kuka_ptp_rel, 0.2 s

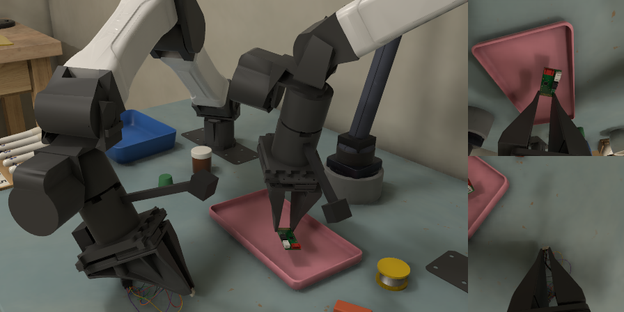R joints 35 50 64 66 64 82, 379 58 27, -24 36 -90, 75 66 7, 9. L joints 60 -1 123 44 80 -59, 209 52 41, -4 -28 -96, 87 -49 10, 21. Camera 628 466 413, -56 -71 -42, -78 62 0

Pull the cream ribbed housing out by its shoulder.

R: PTP_REL {A1 0.36, A2 0.29, A3 0.96, A4 -1.52, A5 0.32, A6 0.41}
R: GRIP(6.1)
L: PTP_REL {A1 1.33, A2 4.27, A3 -1.46, A4 1.14, A5 -1.33, A6 4.18}
L: GRIP(10.8)
